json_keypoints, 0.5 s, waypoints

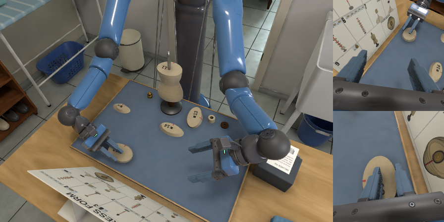R 671 62 43, 1 78 -62, 100 -2 -1, 28. L 641 362 197, 35 -76 -55, -91 -42 0, 82. Base. Camera 929 463 821, -53 -33 -78, -48 88 -5
{"right": {"points": [669.8, -31.9, 117.2, 647.0, 62.6, 42.9, 694.8, 61.9, 42.6]}, "left": {"points": [598.4, 453.1, 262.8, 594.3, 340.6, 196.9, 687.0, 383.5, 197.0]}, "base": [0.0, 0.0, 0.000]}

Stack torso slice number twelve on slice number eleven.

{"right": {"points": [621.9, 22.7, 147.0, 588.8, 113.4, 72.5, 631.4, 118.7, 72.4]}, "left": {"points": [598.3, 453.0, 263.0, 594.2, 340.5, 197.1, 687.0, 383.5, 197.3]}, "base": [0.0, 0.1, 0.000]}
